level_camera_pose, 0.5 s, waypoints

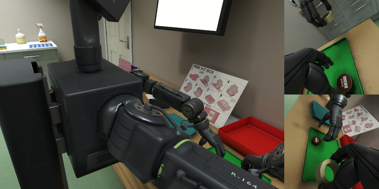R 336 495 471, 0 100 7, 0 -7 100, 47, tips 13 7 104, 18 66 105, 3 68 105, -11 62 102, -23 63 92. L 264 540 633, -1 100 0, -77 -1 64, 62, tips 12 -2 105, 18 -76 106, 3 -77 105, -11 -77 102, -23 -78 91. Base. Camera 1379, 0 40 92, 100 0 0
R584624368500600507500493600047t500500500i500500500m500500500r500500500l500500500 L566635408499600500423499564062t500500500i500500500m500500500r500500500l500500500 B500500500

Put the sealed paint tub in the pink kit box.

R584623367500600507500493600034t501512499i500492499m500497500r500499500 L567639408500600500423500564062i500499500m501501500l500499500
